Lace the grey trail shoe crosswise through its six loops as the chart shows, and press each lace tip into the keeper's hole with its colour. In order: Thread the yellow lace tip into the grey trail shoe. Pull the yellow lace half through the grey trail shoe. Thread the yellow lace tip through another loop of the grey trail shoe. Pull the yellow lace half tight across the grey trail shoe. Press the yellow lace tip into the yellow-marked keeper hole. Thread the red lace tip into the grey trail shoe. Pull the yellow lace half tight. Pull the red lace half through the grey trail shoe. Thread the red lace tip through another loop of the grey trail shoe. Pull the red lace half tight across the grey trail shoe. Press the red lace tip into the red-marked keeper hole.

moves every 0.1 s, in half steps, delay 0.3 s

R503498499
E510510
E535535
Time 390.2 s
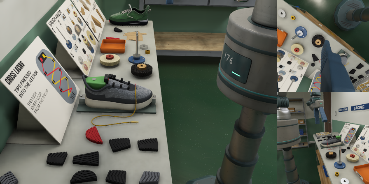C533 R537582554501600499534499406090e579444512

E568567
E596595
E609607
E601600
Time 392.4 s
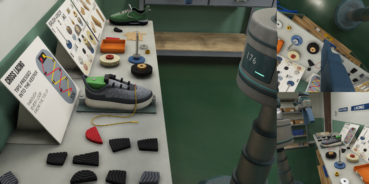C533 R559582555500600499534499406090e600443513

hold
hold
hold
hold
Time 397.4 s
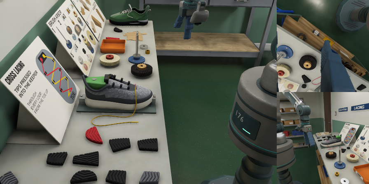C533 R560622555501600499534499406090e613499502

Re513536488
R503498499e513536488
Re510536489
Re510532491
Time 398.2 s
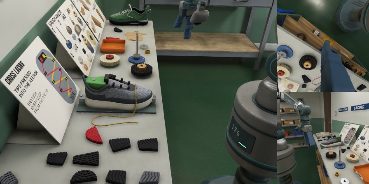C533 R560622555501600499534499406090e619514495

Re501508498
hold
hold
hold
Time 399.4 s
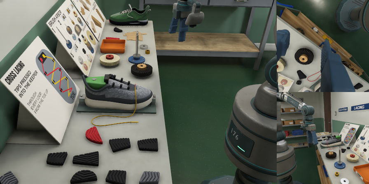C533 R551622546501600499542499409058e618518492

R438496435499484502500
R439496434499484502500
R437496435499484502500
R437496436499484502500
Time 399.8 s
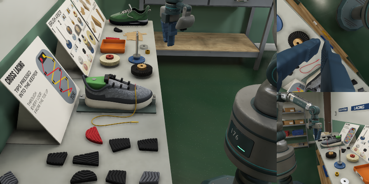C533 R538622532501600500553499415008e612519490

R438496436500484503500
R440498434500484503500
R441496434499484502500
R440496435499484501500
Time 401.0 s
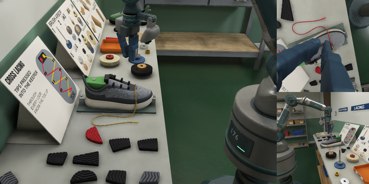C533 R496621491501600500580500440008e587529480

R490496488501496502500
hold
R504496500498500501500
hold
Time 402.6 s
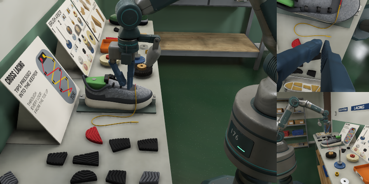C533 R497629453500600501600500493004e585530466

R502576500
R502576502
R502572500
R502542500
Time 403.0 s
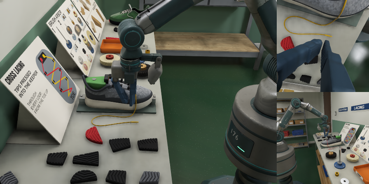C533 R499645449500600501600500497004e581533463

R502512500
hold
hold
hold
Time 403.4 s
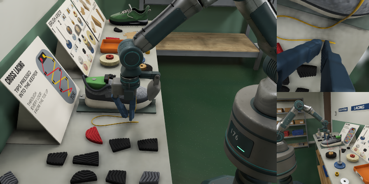C533 R498659449500600501600500497004e575538463

hold
R504496500
hold
hold
R502496500
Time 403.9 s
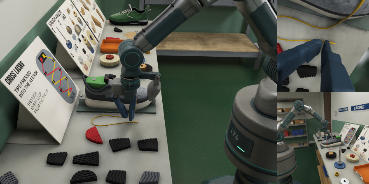C533 R499659449500600501600500497004e575538463

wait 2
R492512504500496500500
R482526507500492500500
R486528506
R500516502
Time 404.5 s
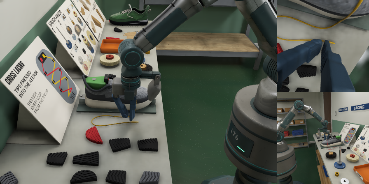C533 R499659449500600501600500497004e575538463

R528504502
R552500504
R562500506
R564500506
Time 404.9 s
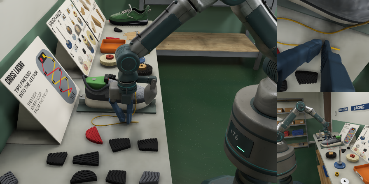C533 R496664451500600500600500500004e571541463

R564500506
R564500504
R564502502
R564500500
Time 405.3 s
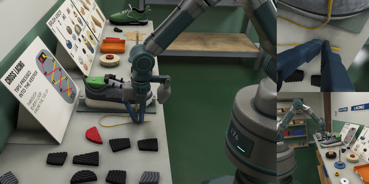C533 R509664452499600500600501500004e578536464

R564500500
R558500500
R524490500
R484480500
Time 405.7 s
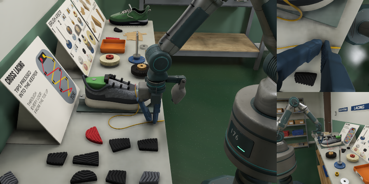C533 R522664452499600501600501500004e585530464

R446484500
R426494500
R424500500
R432502500
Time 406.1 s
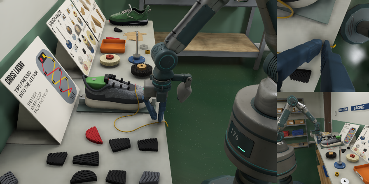C533 R524661452500600501600500500004e589528464

R458508500
R488514500
R526508500
R556500500
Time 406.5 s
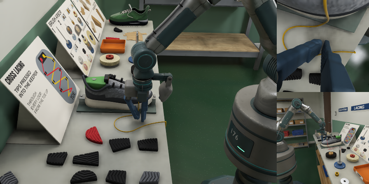C533 R509662452501600501600499500004e579534464

R568496500
R568498498
R566498498
R564496500
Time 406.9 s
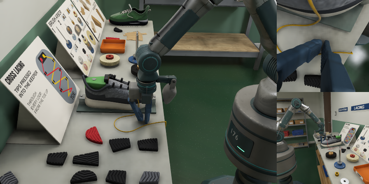C533 R513664452500600501600500500004e581533464

R548482500
R528470500
R512476500
hold
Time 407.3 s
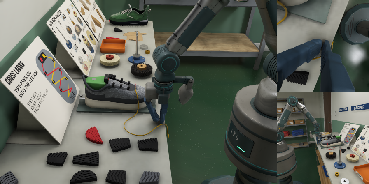C533 R528664452500600501600500500004e589528464

hold
hold
hold
hold
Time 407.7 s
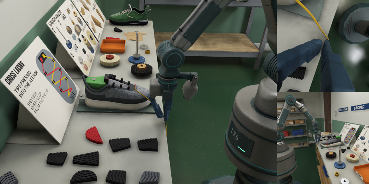C533 R530660452500600501600500500004e593525465

hold
hold
hold
hold
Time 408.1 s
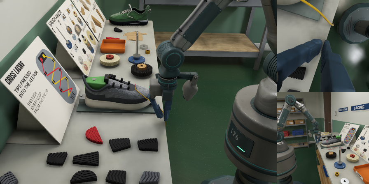C533 R530660452500600501600500500004e593525465

hold
hold
hold
hold
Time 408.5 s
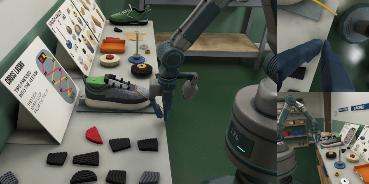C533 R530660452500600501600500500004e593525465

hold
hold
hold
hold
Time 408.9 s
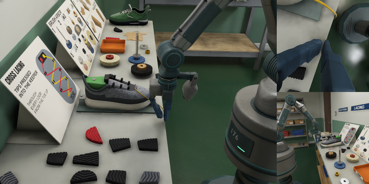C533 R530660452500600501600500500004e593525465

hold
hold
hold
hold
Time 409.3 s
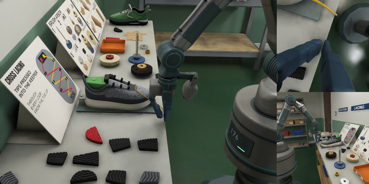C533 R530660452500600501600500500004e593525465

hold
hold
hold
hold
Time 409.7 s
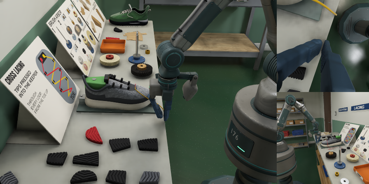C533 R530660452500600501600500500004e593525465

hold
hold
hold
hold
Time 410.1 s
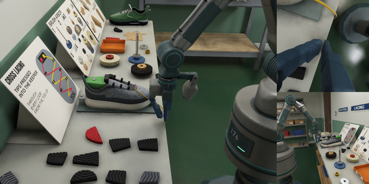C533 R530660452500600501600500500004e593525465

hold
hold
hold
hold
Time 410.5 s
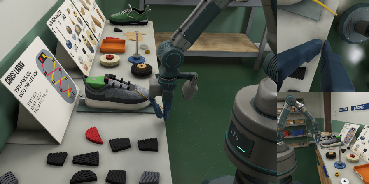C533 R530660452500600501600500500004e593525465

hold
hold
hold
hold
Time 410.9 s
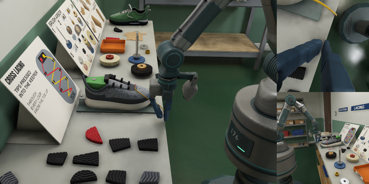C533 R530660452500600501600500500004e593525465

hold
hold
hold
hold
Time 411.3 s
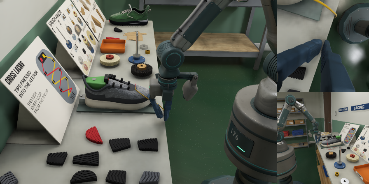C533 R530660452500600501600500500004e593525465

hold
hold
hold
hold
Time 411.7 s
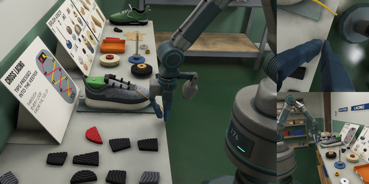C533 R530660452500600501600500500004e593525465

hold
hold
hold
hold
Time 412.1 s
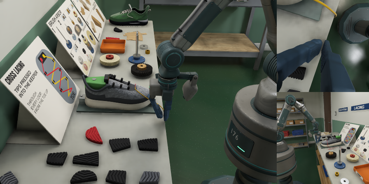C533 R530660452500600501600500500004e593525465

hold
hold
hold
hold
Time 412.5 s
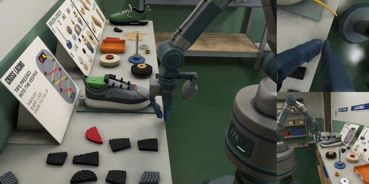C533 R530660452500600501600500500004e593525465

hold
hold
hold
hold
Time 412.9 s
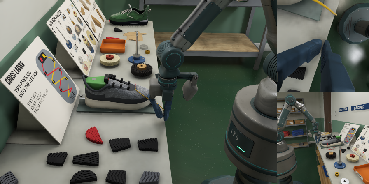C533 R530660452500600501600500500004e593525465

hold
hold
hold
hold
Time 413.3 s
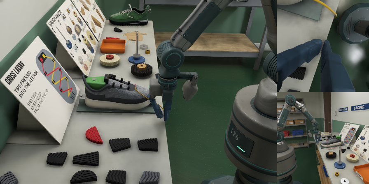C533 R530660452500600501600500500004e593525465

hold
hold
hold
hold
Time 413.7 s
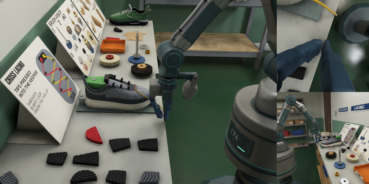C533 R530660452500600501600500500004e593525465

hold
hold
hold
hold
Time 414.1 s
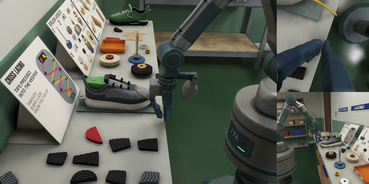C533 R530660452500600501600500500004e593525465

hold
R514500508514496504511
R526504514530492508500
R532502514536492510500
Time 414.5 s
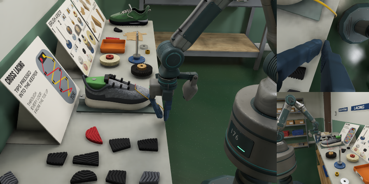C533 R530660452500600501600500500004e593525465

R530502515536492511500
R527502515536492511500
R527502515537492512500
R529502516537492510500
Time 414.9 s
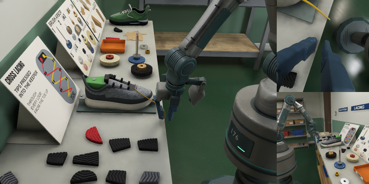C533 R535661455494598521600505506015e596525461

R531504518539492511500
R540510523553490514500
R544520524565486518500
R533536517563486518500
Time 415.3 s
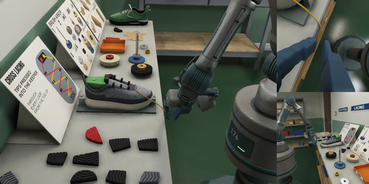C533 R541662459484588546598511514015e597525454

R517554512553488516500
R503576506545490513500
R496592504543492513500
R492600501541492512500
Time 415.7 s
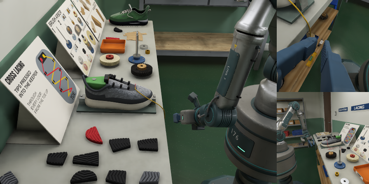C533 R548668463469558575595513529015e590536434

R492600501539490511500
R494598502539490512500
R494598500540490512500
R492598499539490510500
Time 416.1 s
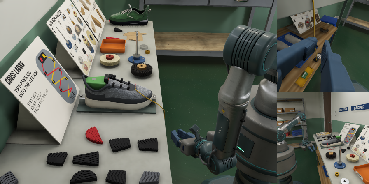C533 R546688463459528587591511539015e575570410

R491598499539490510500
R491598498540490510500
R493592498536490510500
R497556500523494505500
